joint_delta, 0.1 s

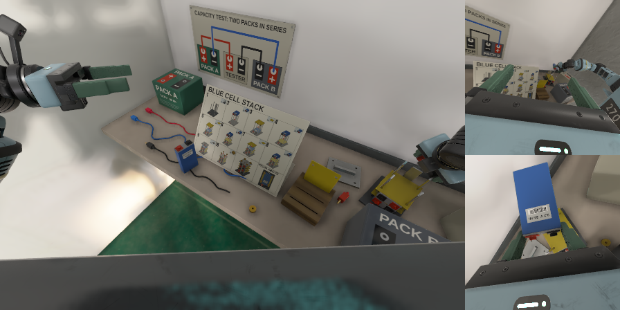R joints 97 87 -104 113 44 -71 -62, 413 -571 200, 39 -47 -79, -92 -27 -29, 69. L joints 43 46 -10 113 -66 58 -23, 456 191 455, 32 -94 -7, -92 -33 23, 110. Torso joints 513. Base. Camera 96 -3 635, 66 -2 -76, -4 -100 0

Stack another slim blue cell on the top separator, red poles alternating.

R494487498515494478430491 L499500501500501500499500 B500500500
